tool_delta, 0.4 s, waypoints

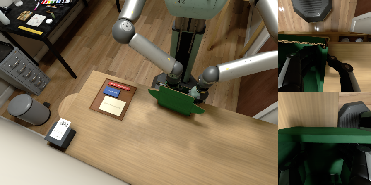R 112 934 464, 0 100 1, 35 -1 94, 78, tips 0 -49 145, 23 47 146, 0 46 146, -23 46 146. L 256 914 417, 0 100 -1, 90 0 -44, 19, tips 0 8 144, 23 -28 147, 0 -28 147, -23 -28 147. Base. Camera 1774, -8 88 47, 100 9 0

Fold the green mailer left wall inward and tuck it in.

R503503512501502499499t500501500i500500501m500500501r500501501 L499500498500500500481t500478487i500514496m500514496r500514496 B500500500
